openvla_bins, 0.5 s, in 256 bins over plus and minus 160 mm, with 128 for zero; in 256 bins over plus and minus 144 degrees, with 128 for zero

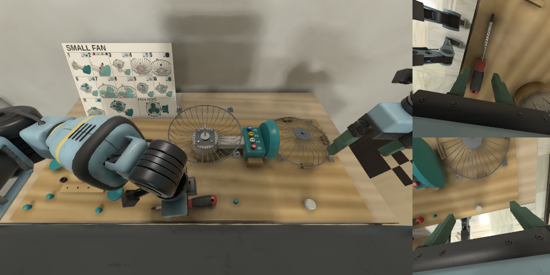R 351 28 337, 0 57 82, 100 2 -1, 110. L -62 168 406, 6 57 82, -11 -81 57, 44. Base. Head 0 55. Camera 516, 0 -58 -82

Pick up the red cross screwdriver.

128 128 128 128 128 128 255 135 137 141 128 128 128 102 128 128 128 128 128
